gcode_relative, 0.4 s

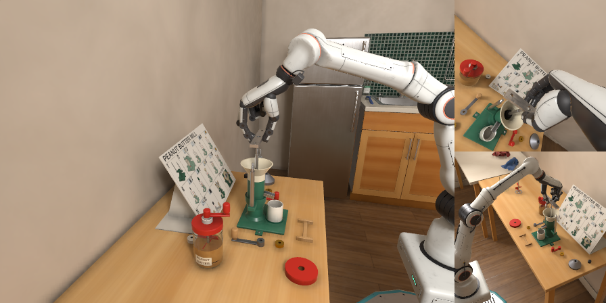R 701 95 308, -2 -14 -99, 100 1 -2, 21, tips 21 46 176, 34 87 178, 9 88 178, -14 60 80, -31 59 72. Base. Camera 545 945 568, 28 -90 -34, -96 -29 -1

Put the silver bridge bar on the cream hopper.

G91 G1 X1.9 Y-0.7 Z-13.0 A0.0 B0.0 C0.0 S5.5
